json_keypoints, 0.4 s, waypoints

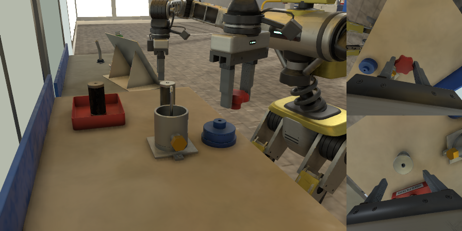R 365 -294 153, 1 0 -100, 39 92 0, 93. L 449 214 231, 0 0 -100, 97 23 0, 45. Base. Camera 806 635 417, -43 -82 -38, -88 47 1
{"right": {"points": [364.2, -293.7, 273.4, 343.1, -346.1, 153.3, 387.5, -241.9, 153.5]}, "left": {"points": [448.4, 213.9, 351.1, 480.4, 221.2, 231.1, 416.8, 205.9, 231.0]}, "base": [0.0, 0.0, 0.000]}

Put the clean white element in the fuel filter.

{"right": {"points": [349.5, -288.3, 272.5, 328.2, -340.3, 152.3, 371.6, -235.7, 152.7]}, "left": {"points": [448.6, 213.8, 350.9, 475.8, 220.0, 230.9, 421.9, 207.0, 230.8]}, "base": [-0.2, 0.0, 0.000]}
